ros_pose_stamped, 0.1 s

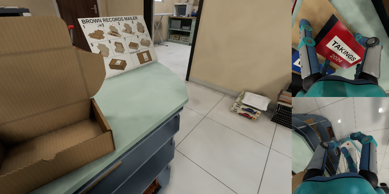R 497 -307 926, 14 10 -99, -99 -4 -14, 10, tips 0 -12 123, 39 0 123, 0 12 123, -97 0 107. L 259 766 760, 0 -1 -100, 47 88 -1, 84, tips 0 49 123, 85 0 117, 0 -48 123, -84 0 118. Base. Head 17 33. Camera 162 26 1052, 80 24 -55, 29 -96 0
right_pose: {position: {x: 0.4968, y: -0.3067, z: 0.9262}, orientation: {x: -0.720, y: 0.689, z: -0.014, w: 0.085}}
right_gripper: {position: 0.0104}
right_thumb: {thumb_x: 0.0000, thumb_y: -0.0115, thumb_z: 0.1232}
right_index: {index_x: 0.0393, index_y: 0.0000, index_z: 0.1230}
right_middle: {middle_x: 0.0000, middle_y: 0.0123, middle_z: 0.1232}
right_ring: {ring_x: -0.0971, ring_y: 0.0000, ring_z: 0.1072}
left_pose: {position: {x: 0.2593, y: 0.7659, z: 0.7597}, orientation: {x: 0.244, y: 0.970, z: -0.006, w: 0.002}}
left_gripper: {position: 0.0841}
left_thumb: {thumb_x: 0.0000, thumb_y: 0.0493, thumb_z: 0.1232}
left_index: {index_x: 0.0849, index_y: 0.0000, index_z: 0.1175}
left_middle: {middle_x: 0.0000, middle_y: -0.0482, middle_z: 0.1228}
left_ring: {ring_x: -0.0841, ring_y: 0.0000, ring_z: 0.1180}
base: {forward: 0.0000, left: 0.0000, turn_left: 0.000}
head: {pan: 0.297, tilt: 0.581}

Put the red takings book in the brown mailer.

right_pose: {position: {x: 0.4968, y: -0.3067, z: 0.9264}, orientation: {x: -0.720, y: 0.689, z: -0.014, w: 0.085}}
right_gripper: {position: 0.0106}
right_thumb: {thumb_x: 0.0000, thumb_y: -0.0121, thumb_z: 0.1231}
right_index: {index_x: 0.0387, index_y: 0.0000, index_z: 0.1231}
right_middle: {middle_x: 0.0000, middle_y: 0.0121, middle_z: 0.1234}
right_ring: {ring_x: -0.0968, ring_y: 0.0000, ring_z: 0.1076}
left_pose: {position: {x: 0.2600, y: 0.7660, z: 0.7771}, orientation: {x: 0.244, y: 0.970, z: -0.004, w: 0.003}}
left_gripper: {position: 0.0694}
left_thumb: {thumb_x: 0.0000, thumb_y: 0.0308, thumb_z: 0.1204}
left_index: {index_x: 0.0831, index_y: 0.0000, index_z: 0.1184}
left_middle: {middle_x: 0.0000, middle_y: -0.0203, middle_z: 0.1177}
left_ring: {ring_x: -0.0812, ring_y: 0.0000, ring_z: 0.1198}
base: {forward: 0.0001, left: 0.0000, turn_left: 0.000}
